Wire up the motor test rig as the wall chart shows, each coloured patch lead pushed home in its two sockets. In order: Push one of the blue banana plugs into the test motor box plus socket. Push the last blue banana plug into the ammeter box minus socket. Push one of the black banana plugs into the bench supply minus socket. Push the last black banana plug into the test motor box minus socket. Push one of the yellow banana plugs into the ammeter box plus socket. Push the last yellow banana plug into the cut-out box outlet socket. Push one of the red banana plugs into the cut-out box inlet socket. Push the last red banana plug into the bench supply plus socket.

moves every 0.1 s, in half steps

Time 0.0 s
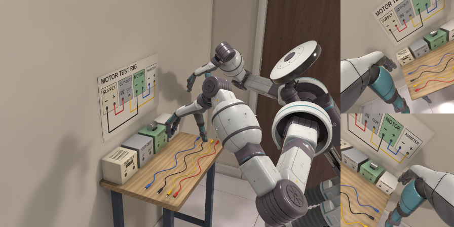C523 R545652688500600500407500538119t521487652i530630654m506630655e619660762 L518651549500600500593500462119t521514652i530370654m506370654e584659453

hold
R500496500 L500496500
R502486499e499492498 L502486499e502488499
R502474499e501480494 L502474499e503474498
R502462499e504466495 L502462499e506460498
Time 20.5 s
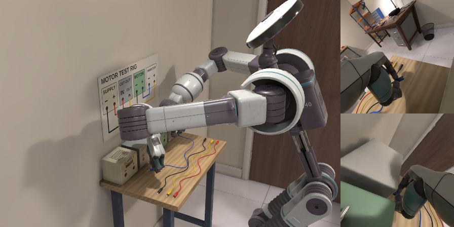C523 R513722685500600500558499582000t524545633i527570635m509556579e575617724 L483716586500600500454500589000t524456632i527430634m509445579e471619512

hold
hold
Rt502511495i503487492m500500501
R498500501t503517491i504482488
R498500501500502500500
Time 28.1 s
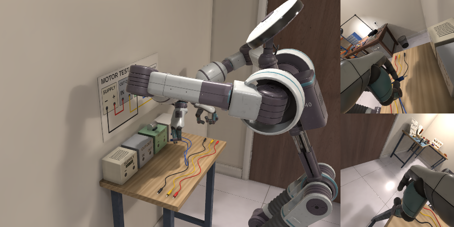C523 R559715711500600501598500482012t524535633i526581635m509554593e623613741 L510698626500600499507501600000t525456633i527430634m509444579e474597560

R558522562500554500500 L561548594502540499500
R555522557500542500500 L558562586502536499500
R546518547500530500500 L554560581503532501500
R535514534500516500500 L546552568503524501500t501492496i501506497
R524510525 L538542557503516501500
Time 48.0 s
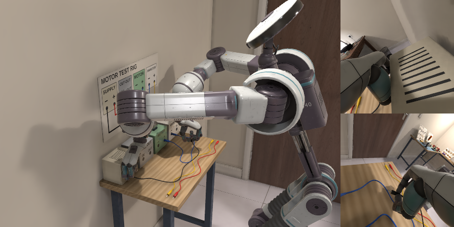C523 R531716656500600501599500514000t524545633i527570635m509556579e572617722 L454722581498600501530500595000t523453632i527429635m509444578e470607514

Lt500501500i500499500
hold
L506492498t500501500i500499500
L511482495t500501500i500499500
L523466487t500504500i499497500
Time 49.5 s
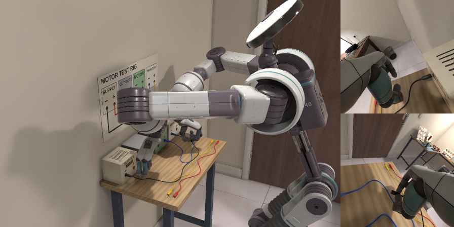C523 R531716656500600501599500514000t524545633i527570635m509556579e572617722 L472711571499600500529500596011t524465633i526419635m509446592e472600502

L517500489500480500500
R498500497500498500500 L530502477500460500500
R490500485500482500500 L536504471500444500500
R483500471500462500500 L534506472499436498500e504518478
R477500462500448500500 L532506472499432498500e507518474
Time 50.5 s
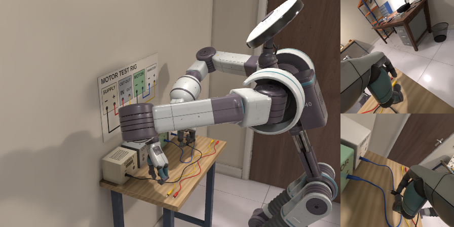C523 R523716643501600500570500572000t524545633i527570635m509556579e554614708 L487714560499600499437500577012t524465633i526419635m509446593e476609488

R477500462501468502500 L532522472502434499500
R482498469 L536526471501440497500e527516436
R489500483 L534526475501462497500e520510455
L527520479502484499500
L517510489
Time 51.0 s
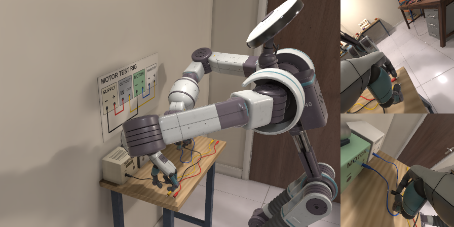C523 R519716637500600500559499581000t524545633i527570635m509556579e549614702 L495720554500600500411500546012t524465633i526419635m509446593e482613475

hold
L500500500
hold
R498502501
R484506508
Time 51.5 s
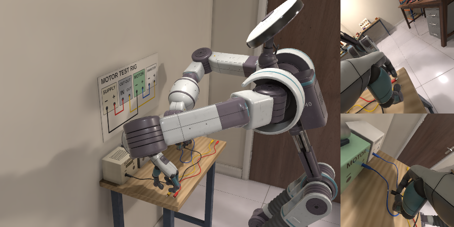C523 R519716637500600500559500581000t524545633i527570635m509556579e549614702 L496721553500600500411500545012t524465633i526419635m509446593e482613474

R465514519e494498494
R444522528500498500500
R433524533500496500500
R434518534
R442514532501498502500
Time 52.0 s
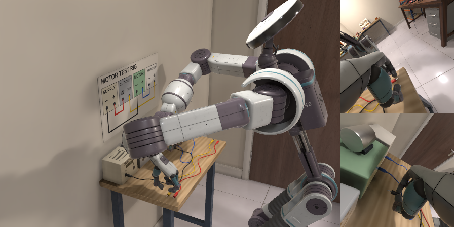C523 R506721644501600500558499582000t524545633i527570635m509556579e547615700 L496721553500600500411500545012t524465633i526419635m509446593e482614474

R458508523
R476502514
R489500505
R497500502
hold
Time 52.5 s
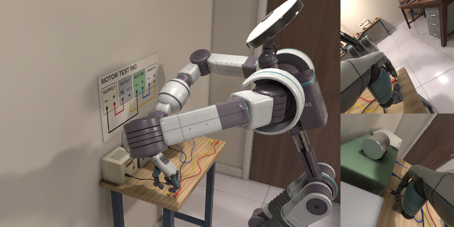C523 R499722648500600500557499582000t524545633i527570635m509556579e546615699 L496721553500600500411500545012t524465633i526419635m509446593e482614474

hold
R489500505
R479500512
R477500513
R484500508
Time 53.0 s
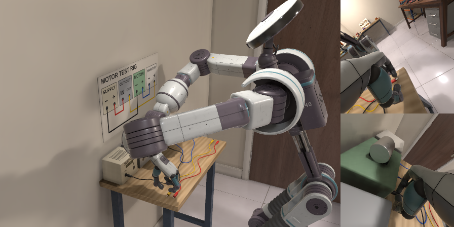C523 R496722649500600500557499582000t524545633i527570635m509556579e546615699 L496721553500600500411500545012t524465633i526419635m509446593e482614474

R489500505
R491500504
hold
hold
hold
Rt502511495i502487492m500499501
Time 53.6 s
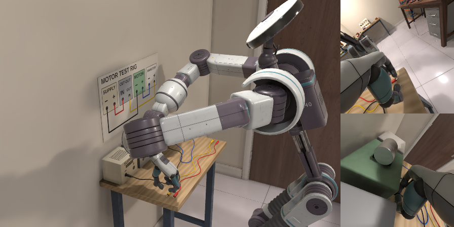C523 R494722650500600500557500582000t524545633i527570635m509556579e546615698 L496721553500600500411500545012t524465633i526419635m509446593e482614474

Rt503517492i504483489
R498500501
Rt503517492i504482489
R493500504500502500500m500501499
R488500508500504500500i504482488
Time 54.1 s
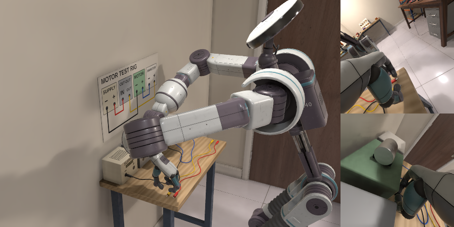C523 R494722650500600501558500582000t524545633i527570635m509556579e545615698 L496721553500600500411500545012t524465633i526419635m509446593e482614474

R481500511500504500500
R477500513500504500500
R476500514
R474500515
R477500513500502500500t505517490i504482489
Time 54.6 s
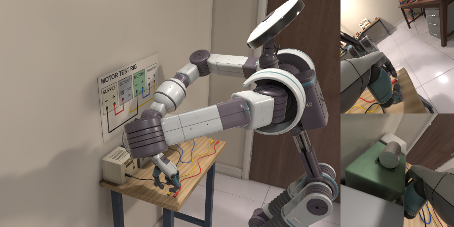C523 R491722652499600501559500581000t521546632i527570635m509556579e545616698 L497720553500600500411500545012t524465633i526419635m509446593e482614474

hold
hold
hold
R490500507
R495500503
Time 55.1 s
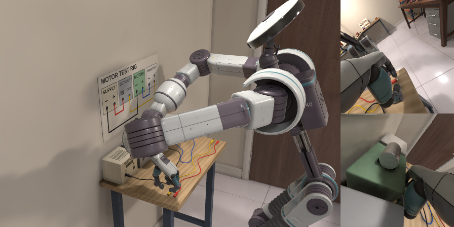C523 R491722652497600502559500581000t520547632i527570636m509556579e545616698 L497720553500600500411500545012t524465633i526419635m509446593e482614474

R500500500
R503500498
hold
hold
hold
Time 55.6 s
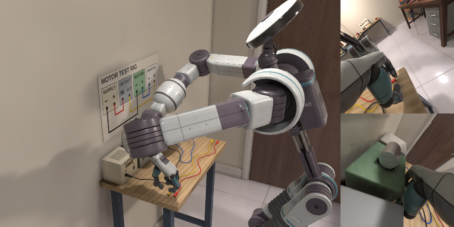C523 R491722652498600501560500580000t521546632i527570636m509556579e545616698 L496721553500600500411500545012t524465633i526419635m509446593e482614474

Rt504515492i503484491
R498500501t502507497i502493496
Rt499500500i499500500
R498498501t499499500i497501500
R503492501i499501500e500490500
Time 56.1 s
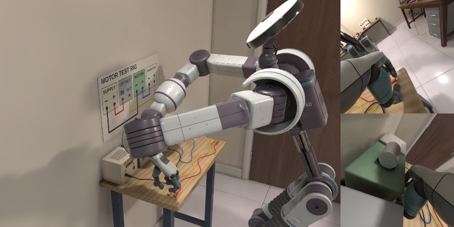C523 R491722652499600501560500580000t521546633i527571636m509556579e545616698 L496721553500600500411500545012t524465633i526419635m509446593e482614474

R509480496t500499500
R523466487t501498499i500502499
R539458479t501494500i499506500m500499503
R556460472t502491501i499509500m500499507
R566470466t502493501i499507500m500500507e512480514
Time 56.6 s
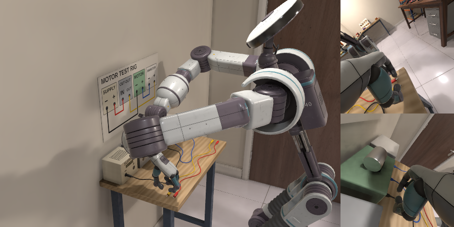C523 R499713648499600501560500580006t522540633i526577636m509555582e547610701 L496721553500600500411500545012t524465633i526419635m509446593e482613474

R563482468m500500508e502470503
R548488475m500500507e494460492
R526494485m500499506e494470492
hold
hold
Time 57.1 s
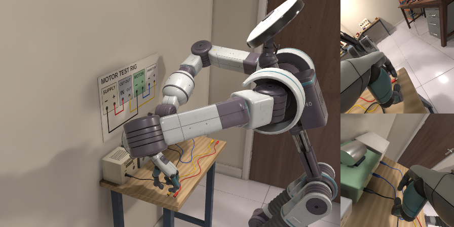C523 R509710642499600501560500580012t524536633i526581635m509554592e547604700 L496721553500600500411500545012t524465633i526419635m509446593e482613474

hold
hold
hold
R518500509500508500500 L508500512500496500500
R536500522500518500500 L514500524500492500500
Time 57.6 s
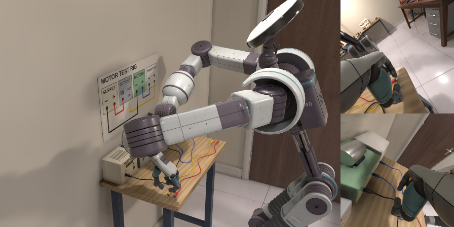C523 R510710643500600501562499579012t524536633i526581635m509554593e548604701 L497721554500600500410500545012t524465633i526419635m509446593e482613474

R554500538500530500500 L518500534498492501500
R566500548499540498500 L517500537500492500500
R574502549499552498500 L516500530
R577504550499560498500e579510568 L512500521
R575506548499564498500e585510566 L508500512500500500500
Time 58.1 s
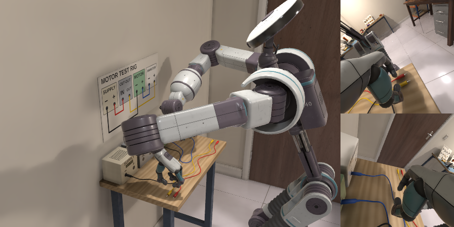C523 R527711655500600501587500549012t524536633i526581635m509554593e563606716 L501721562500600500408500540012t524465633i526419635m509446593e479615480

R573510548499564498500e591512564
R570516547499564498500e595514559
R571520549499566498500e604516558
R577522550499564498500e614516556 Le499494503
R580528552499560498500e624518552
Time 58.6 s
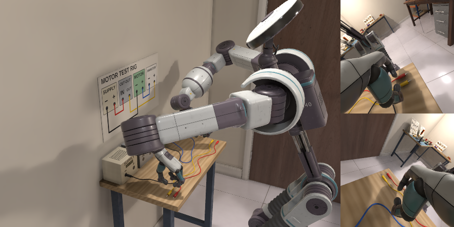C523 R547715667500600501600500493012t524536633i526581635m509554593e589610732 L501721562500600500408500540012t524465633i526419635m509446593e479615481

R574524549500548500500e613512540
R564522542499534498500
R544514530499518498500
R531512520
R517506511
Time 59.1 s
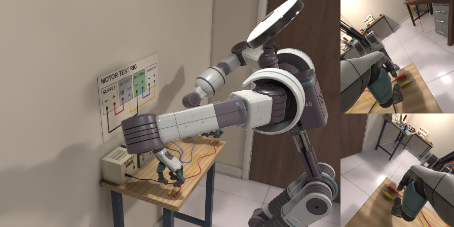C523 R561720677501600500594499466012t524536633i526581635m509554593e611612739 L501721563499600500408500540012t524465633i526419635m509446593e479615481

R505502504500500500500
hold
hold
R501512504500508500500t500501500i500498500 L500512500500504500500t500498500i500501500
R502524506501518502500t500502499i500498499m500500499 L502524499500506500500t500498499m500500499
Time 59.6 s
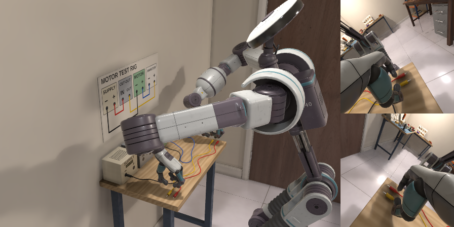C523 R562722678501600500593500463011t524536633i526580635m509554593e613613739 L501722562500600500409500541010t524464633i526420635m509446593e479615481

R502532506503520501500t500501500i500499500m500500501 L502532499500506500500t500499500m499500500
R502532506500516500500m500500501 L499530498500506500500t500499500i500501500
R499528503500510500500 L499526498t500497499i500504499m500500497
R499520503 L500518500t500501500i500500501m501500500
R489510505 L492510506t500501500
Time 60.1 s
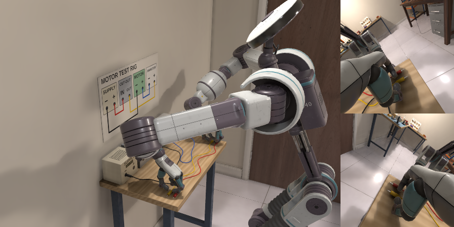C523 R562728679501600501588500453009t524537633i526579635m509554593e614617739 L501729562500600499410500544008t524462633i526422635m509446592e478619484

R482508509e483498497 L482506509m500500502
R477508513 L476508511i500499500
R477510513 L476510511i500499500
R484514508 L484514508
R493520504 L492518503
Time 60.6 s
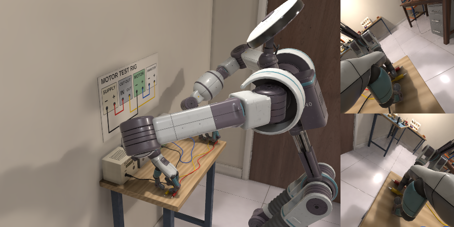C523 R558729681501600500588499453010t524537633i526580635m509554593e610617738 L497729565501600499410501544010t524463633i526420635m509446593e477619487

R498520501 L498520501
R498520501
Ri500500502
Li499500502
L497518499
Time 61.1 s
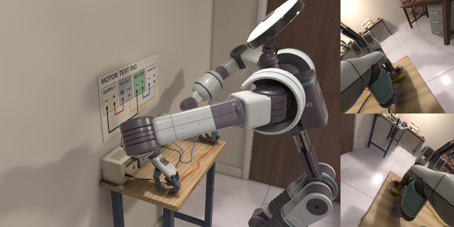C523 R557730681503600500589497454009t524537633i526578634m509554593e609617738 L497730564502600498410503544010t524463633i526420634m509446593e477620488

hold
Li499501502
Ri499503503
Ri499505503
hold
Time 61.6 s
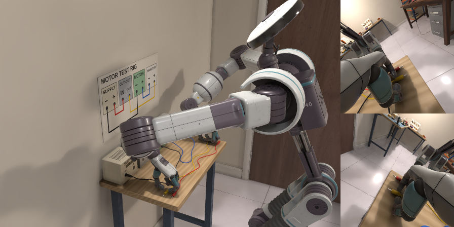C523 R557731681501600501588499453008t524537633i526577634m509554593e609618738 L496730565502600498410503544008t524463633i526423635m509446593e477620488

Ri499505503 Li499499502
Rt501500501
Ri499506503 Li499496502
hold
R501508502i499507503 Li498494502
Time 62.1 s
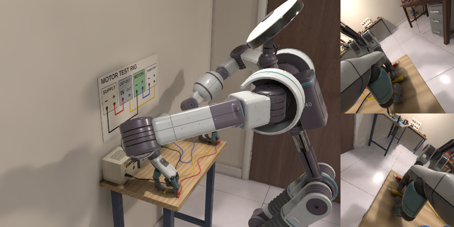C523 R557731681501600501588500453008t524538633i526577634m509554593e610618738 L496731565501600499410501544008t524463633i526423635m509446593e477620488

Rt500503500i500499502 Li499495503
Rt500505500i500497501
Ri500496501 Lt500500501i498494503
Rt500503500i500496501 Li498493503
Rt500502500i500497501
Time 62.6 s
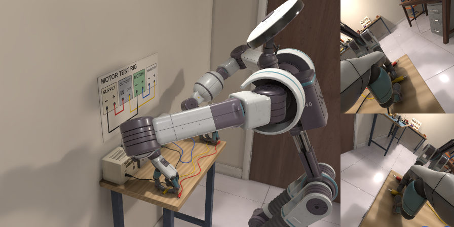C523 R558731681501600501588500453001t524543633i527573634m509554593e610618738 L496731565500600499410500544008t524463633i526422635m509446593e477620487

Rt500503500i500497501 Li498493503
Rt500503500i500499501
Rt500500499i500499500m500500499 Li498493503
Rt501503498i501496499m500500496
Rt501506497i501494498 Li498493504
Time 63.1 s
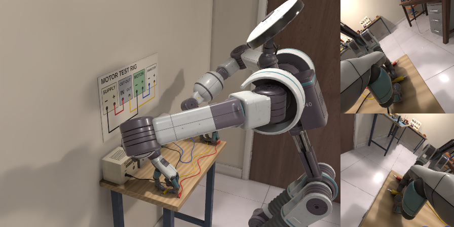C523 R558731681501600501588500453000t524544632i527572634m509554591e610618738 L496731565500600499410500544009t524462633i526421635m509446593e477620487

Ri501494498m500500496 Lt500501500
Rt501507497i501494498m500500496
Rm500500496
Rt501506498m500500496 Lt500502500i498492504
Rm500500496 Li498491504
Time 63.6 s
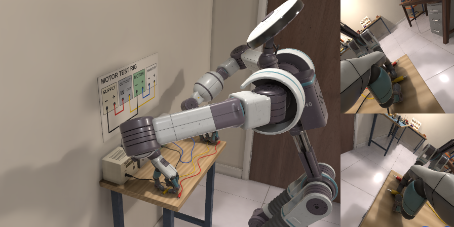C523 R558731681501600501588500453000t524545632i527571633m509555584e610618738 L496731565500600499410500544010t524464633i526421635m509446593e477620487

Rm500500496 Lt500501500
hold
Rm500501497 L502506499
L502500499i498491504
L502488499e499484496
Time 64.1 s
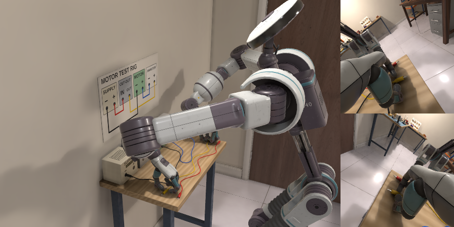C523 R558731681501600501588500453000t524545632i527571633m509555580e610618738 L496730565500600499410500544014t524465633i525415637m509446593e477620487

L502470499i499494502e502478492
L504454499i500501499
L511446495i501507497
L519458489i501507497
L523484487
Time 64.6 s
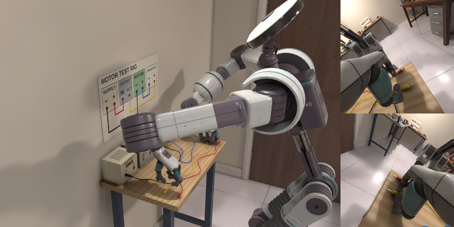C523 R557731681501600501588500453000t524545632i528571633m509556580e610617738 L499719563499600500410499544012t524465633i526418636m509446593e478614483

L519506489
L511508495i500501500
hold
hold
hold
L491510504500506500500t500499500i500502500
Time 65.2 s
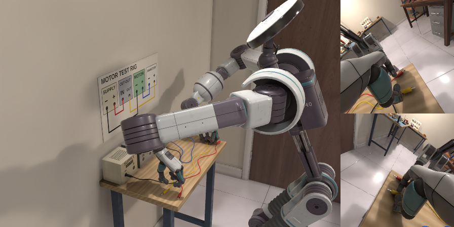C523 R557731681501600501588500453000t524545632i528571633m509556580e610617738 L502720562500600500410500544012t524464633i526419635m509446593e479615481

L482520509500512500500t501499499i501502499m500500499
L479532512500518500500t501500500i500501500m500499500
L479538512498520501500t500499500i500501500m500499500
L486540507498516501500t500497499i500504499m500500498e488510532
L492536503t500501500i500501500m500501500e493510522
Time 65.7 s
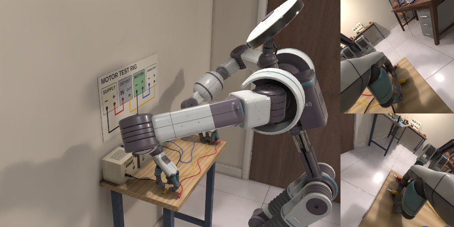C523 R557731681501600501588500453000t524545632i528571633m509556580e610618738 L497728564500600499417500556009t524463633i526422635m509445592e476618489

L497526502t500500501i500499500
L498516501t500501501
hold
L500508500i500498502
hold
Li499498502
Lt499499501i499500502
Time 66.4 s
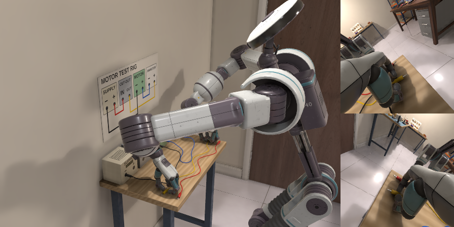C523 R558731681501600501588500453000t524545632i528571633m509556580e610618738 L497731564499600499418500557008t524463633i526422634m509446592e476619491

Lt500496501i500503502
Li500503501
Lt500496500i500504501
Lt500497500i500504501
hold
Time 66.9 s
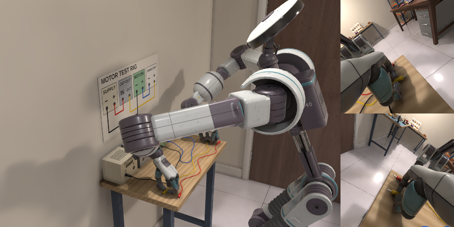C523 R558731681501600501588500453000t524545632i528571633m509556580e610618738 L497731564499600499418500557001t524458633i527427634m509446592e476619491

Lt500498500i500503501
Lt500497500i500503501
Lt500501500i500500501
Lt500498498i500502499m500500498
Lt501494497i501505498m500501496
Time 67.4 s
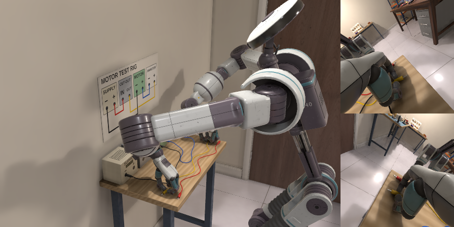C523 R558731681501600501588500453000t524545632i528571633m509556580e610618738 L497731564499600499418500557000t524457632i527429634m509446591e476619491

hold
Lt501494498i501506499m500500496
R498504501 Lt501494498m500500496
R498498501 L497500502m500500496
R498488501 L497490502i501506498m500500496
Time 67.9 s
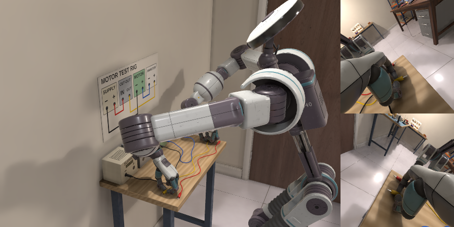C523 R557731681501600501588500453000t524545632i527571634m509556580e610618738 L497731564499600499418500557000t524456632i527429634m509447585e476619491

R498470501500498500500t502507497i501493498m500500499 L498470501t501493497i501507497m500500496
R498454501500490500500 L500450507502504499500m500500496
R498456501500470500500e487472499 L505438533500518500500
R497468502500448500500e463476491 L509440564500534500500m500499498
R492480506500436500500e451476487 L510460594500548500500
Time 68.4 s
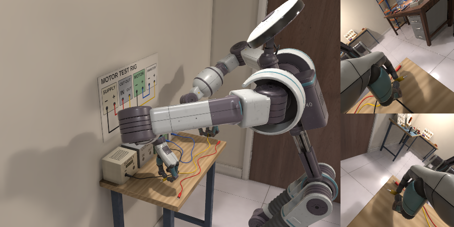C523 R557721682500600501598501478000t525545632i527571635m509556579e608612738 L498718573499600500428499570000t524456632i527430634m509446580e474614496

R488486508501432497500 L510484611500554500500m500498499e472488646
R490488507502432499500 L512496605498548501500
R489488505502434499500 L511496584498534501500
R491488504502434499500 L508498559500516500500
R488488503502432499500 L505498540
